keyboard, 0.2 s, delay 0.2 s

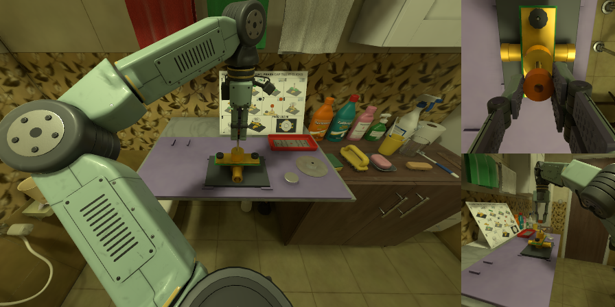R 24 248 398, 0 100 0, -1 0 -100, 28. Base. Camera 439, 0 65 76, 100 0 0

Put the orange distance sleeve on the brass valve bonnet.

> f2 w1 x15
